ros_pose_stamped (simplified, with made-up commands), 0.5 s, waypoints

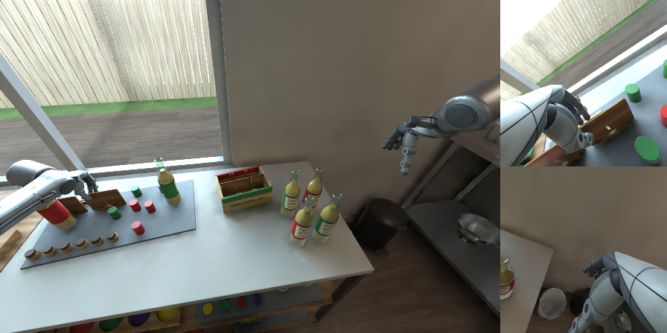R 606 -432 1132, 0 0 -100, 98 -20 -1, 104, tips 9 -10 133, 25 112 135, 7 113 135, -11 113 131. L 645 648 905, 0 0 -100, -96 -27 0, 24, tips 15 -31 134, 26 -70 135, 7 -70 135, -11 -44 72. Base. Camera 140 2 1487, 76 1 -65, 1 -100 0
right_pose: {position: {x: 0.6063, y: -0.4324, z: 1.1325}, orientation: {x: -0.776, y: -0.631, z: 0.000, w: 0.003}}
right_gripper: {position: 0.1037}
right_thumb: {thumb_x: 0.0088, thumb_y: -0.0100, thumb_z: 0.1331}
right_index: {index_x: 0.0249, index_y: 0.1123, index_z: 0.1349}
right_middle: {middle_x: 0.0065, middle_y: 0.1127, middle_z: 0.1353}
right_ring: {ring_x: -0.0114, ring_y: 0.1131, ring_z: 0.1313}
left_pose: {position: {x: 0.6450, y: 0.6483, z: 0.9051}, orientation: {x: 0.798, y: -0.603, z: 0.001, w: 0.002}}
left_gripper: {position: 0.0236}
left_thumb: {thumb_x: 0.0153, thumb_y: -0.0307, thumb_z: 0.1343}
left_index: {index_x: 0.0259, index_y: -0.0704, index_z: 0.1352}
left_middle: {middle_x: 0.0067, middle_y: -0.0705, middle_z: 0.1350}
left_ring: {ring_x: -0.0108, ring_y: -0.0438, ring_z: 0.0718}
base: {forward: 0.0000, left: 0.0000, turn_left: 0.000}

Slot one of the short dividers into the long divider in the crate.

right_pose: {position: {x: 0.6060, y: -0.4327, z: 1.1325}, orientation: {x: -0.776, y: -0.631, z: 0.000, w: 0.003}}
right_ring: {ring_x: -0.0114, ring_y: 0.1131, ring_z: 0.1314}
left_pose: {position: {x: 0.6442, y: 0.6482, z: 0.8955}, orientation: {x: 0.798, y: -0.602, z: 0.000, w: -0.002}}
left_gripper: {position: 0.0208}
left_thumb: {thumb_x: 0.0159, thumb_y: -0.0351, thumb_z: 0.1343}
left_index: {index_x: 0.0254, index_y: -0.0675, index_z: 0.1352}
left_middle: {middle_x: 0.0067, middle_y: -0.0670, middle_z: 0.1350}
left_ring: {ring_x: -0.0111, ring_y: -0.0433, ring_z: 0.0723}
base: {forward: 0.0003, left: -0.0006, turn_left: 0.000}
